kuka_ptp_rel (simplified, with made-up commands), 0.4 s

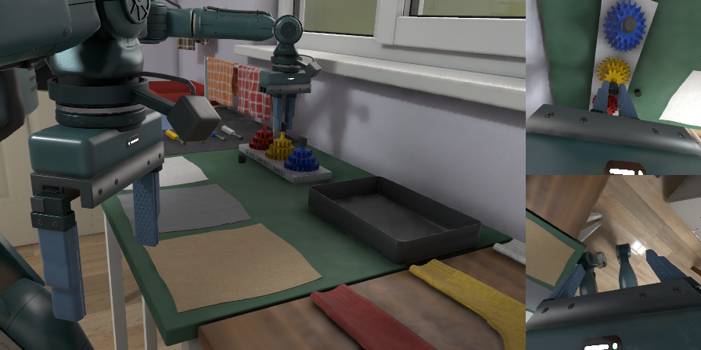R joints 89 39 -81 127 -86 97 -92, 334 -113 130, 0 0 -100, 0 -100 0, 110. L joints 63 95 -65 82 92 -89 -62, 334 621 97, 0 0 -100, -77 -64 0, 17. Torso joints 266. Base. Camera 530 -422 327, -21 92 -32, 97 23 3

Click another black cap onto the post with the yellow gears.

L: PTP_REL {A1 -0.71, A2 -0.03, A3 -0.79, A4 0.13, A5 0.23, A6 1.49, A7 0.12}
L: GRIP(0.0)
